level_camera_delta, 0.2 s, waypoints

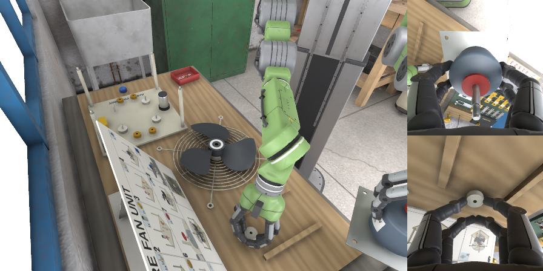R 112 594 269, -18 94 -28, 85 1 -53, 25, tips 18 -20 146, 18 21 146, -18 7 141, -18 -6 141. L 364 410 218, 0 100 0, 84 0 -54, 78, tips 18 48 147, 18 -46 147, -18 -46 147, -18 49 147. Base. Camera 630, 0 69 72, 100 -1 0

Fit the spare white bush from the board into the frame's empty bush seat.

R500487500500500500485t500511497i500485496m500500501r500500501 L500495500500500500485t498471496i504547486m504547487r504450487 B500500500
